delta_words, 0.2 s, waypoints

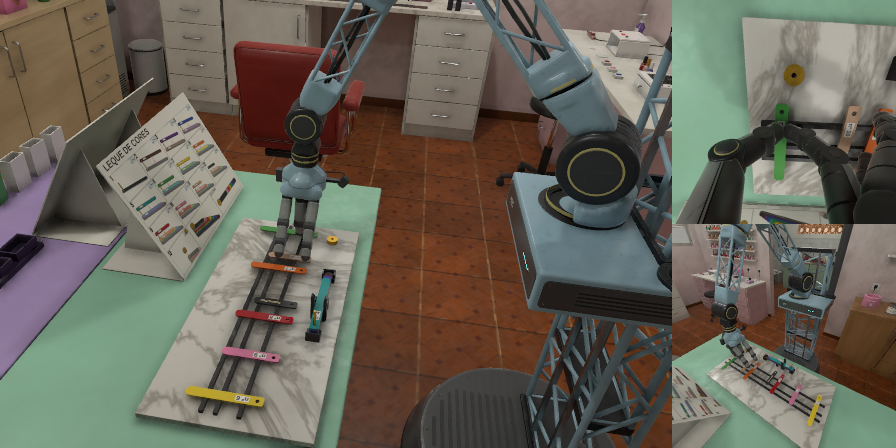R -42 732 1069, -1 100 1, -16 1 -99, 0, tips 0 -11 175, 30 116 164, 0 7 178, -30 116 164. Camera 778, 3 56 83, 100 -5 0

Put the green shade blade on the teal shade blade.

R up 30 near 10 tipaway 0t500518491i500482510m500471484r500483511
